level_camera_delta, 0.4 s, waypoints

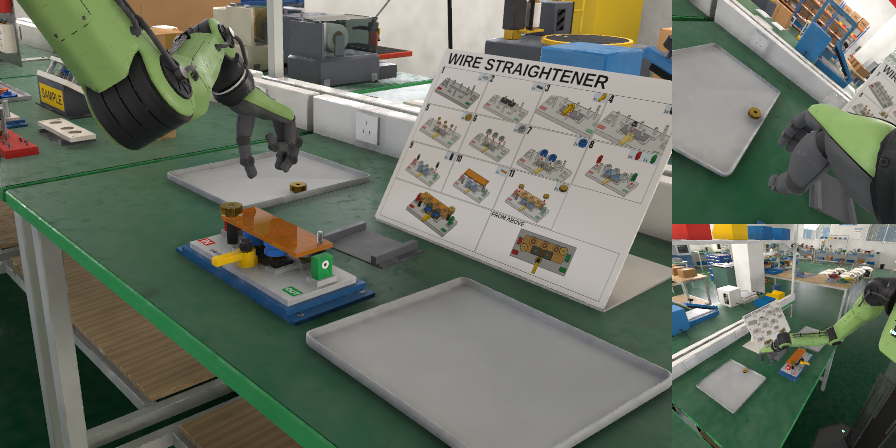R -108 332 1143, 3 100 0, 78 -2 63, 42, tips 15 18 124, 23 75 125, 6 76 125, -10 40 66. Base. Camera 423, 0 35 94, 100 -1 0

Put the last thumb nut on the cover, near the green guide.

R546533618502492503501t499501500i500500500m500500500r500500500
